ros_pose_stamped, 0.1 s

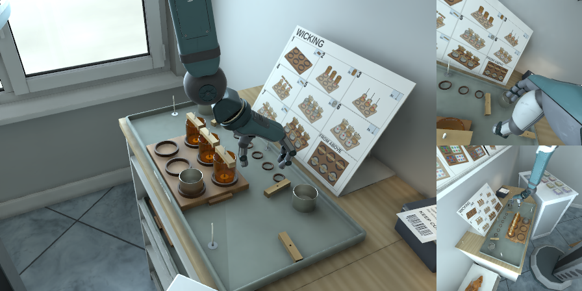R 605 29 124, 4 9 -99, 99 -11 3, 63, tips 15 7 125, 22 86 125, 4 86 126. Camera 426 -598 627, 11 81 -58, 99 -13 0
pose: {position: {x: 0.6055, y: 0.0292, z: 0.1239}, orientation: {x: -0.743, y: -0.668, z: -0.047, w: 0.022}}
gripper: {position: 0.0632}
thumb: {thumb_x: 0.0145, thumb_y: 0.0075, thumb_z: 0.1247}
index: {index_x: 0.0216, index_y: 0.0857, index_z: 0.1255}
middle: {middle_x: 0.0039, middle_y: 0.0857, middle_z: 0.1255}

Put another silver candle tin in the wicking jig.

pose: {position: {x: 0.6547, y: 0.0140, z: 0.1219}, orientation: {x: -0.768, y: -0.636, z: -0.067, w: 0.031}}
thumb: {thumb_x: 0.0146, thumb_y: 0.0076, thumb_z: 0.1247}
index: {index_x: 0.0215, index_y: 0.0857, index_z: 0.1255}
middle: {middle_x: 0.0040, middle_y: 0.0858, middle_z: 0.1255}
